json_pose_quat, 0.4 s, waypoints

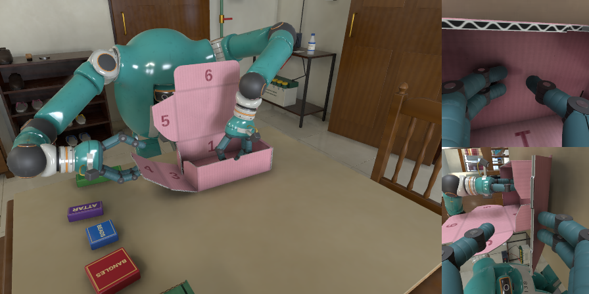R 563 -233 111, -2 98 -22, 1 -22 -98, 50, tips 0 -34 145, 12 34 147, -12 34 147. L 573 25 33, -4 -24 -97, 2 -97 24, 22, tips 0 21 145, 12 -17 145, -12 -18 145. Base. Camera 1234 -332 475, -80 39 -46, 44 90 0
{"right": {"position": [0.563, -0.233, 0.111], "rotation": [0.624, -0.781, -0.010, 0.007], "gripper": 0.050, "thumb": [0.000, -0.034, 0.145], "index": [0.012, 0.034, 0.147], "middle": [-0.012, 0.034, 0.147]}, "left": {"position": [0.573, 0.025, 0.033], "rotation": [0.123, 0.992, 0.009, -0.022], "gripper": 0.022, "thumb": [0.000, 0.021, 0.145], "index": [0.012, -0.017, 0.145], "middle": [-0.012, -0.018, 0.145]}, "base": [0.000, 0.000, 0.000]}

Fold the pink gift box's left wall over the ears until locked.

{"right": {"position": [0.562, -0.184, 0.157], "rotation": [0.689, -0.724, -0.009, 0.008], "gripper": 0.049, "index": [0.012, 0.033, 0.147], "middle": [-0.012, 0.033, 0.147]}, "left": {"position": [0.573, 0.023, 0.025], "rotation": [0.127, 0.992, 0.006, -0.026], "gripper": 0.027, "index": [0.012, -0.024, 0.148], "middle": [-0.012, -0.023, 0.148]}}
